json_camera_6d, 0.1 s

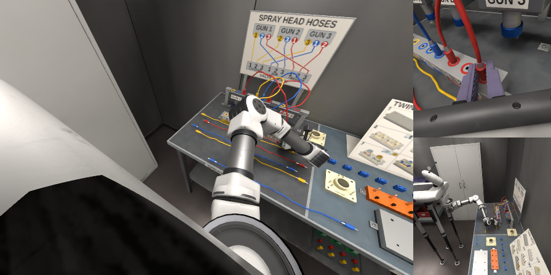R 398 -25 737, -14 -46 88, 99 -12 10, 13. Base. Camera 596, 0 -67 -74
{"arm": {"position": [0.398, -0.025, 0.737], "rotation": [-0.056, -0.881, -0.469, 0.988, -0.115, 0.099], "gripper": 0.013}, "base": [0.000, 0.000, 0.000]}

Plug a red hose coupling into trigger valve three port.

{"arm": {"position": [0.397, -0.027, 0.735], "rotation": [-0.050, -0.896, -0.442, 0.989, -0.107, 0.106], "gripper": 0.000}, "base": [0.000, 0.000, 0.000]}
